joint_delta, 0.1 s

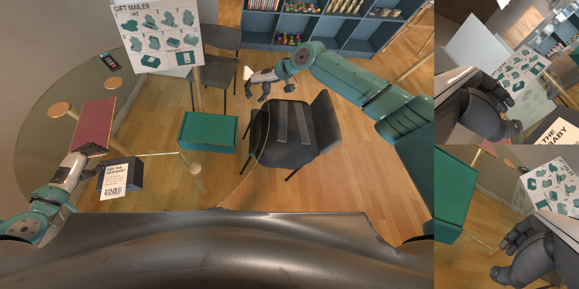R joints 74 37 -69 78 84 -57 -24, 594 -154 132, 0 0 -100, 54 84 0, 30, tips 15 24 124, 21 69 125, 4 69 125. L joints 10 101 -78 137 106 66 -40, 328 368 130, 61 -5 -79, -79 6 -61, 23, tips 15 -28 124, 21 -66 125, 4 -66 125. Torso joints 278. Base. Head 0 62. Camera 144 0 564, 47 0 -88, 0 -100 0

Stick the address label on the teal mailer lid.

R500501500502499500502501t500499500i500500500m500500500 L500500500501500500499499t500500500i500501500m500500500 B500500500
